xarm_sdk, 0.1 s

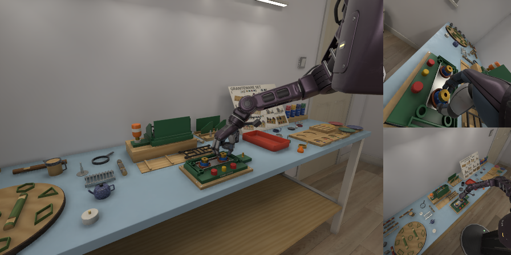R 395 -290 53, -1 -1 -100, 67 75 -2, 29, tips 12 18 104, 20 60 105, 5 60 105, -8 33 55, -18 32 50. Base. Camera 144 316 355, 52 -80 -29, -84 -55 -1
arm.set_servo_cartesian([395.1, -289.9, 53.1, -179.0, 0.1, 138.2])
arm.set_gripper_position(308)
arm.move_thumb(12.4, 18.3, 104.2)
arm.move_index(20.1, 60.2, 105.3)
arm.move_middle(5.4, 60.1, 105.0)
arm.move_ring(-7.9, 33.5, 55.1)
arm.move_little(-18.1, 32.4, 49.8)
base.move(0.0, 0.0, 0.0)

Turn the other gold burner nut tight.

arm.set_servo_cartesian([395.4, -288.8, 54.7, -179.8, 0.3, 166.7])
arm.move_thumb(12.5, 18.4, 104.2)
arm.move_index(20.2, 60.6, 105.3)
arm.move_ring(-7.9, 33.5, 55.2)
arm.move_little(-17.9, 32.5, 49.5)
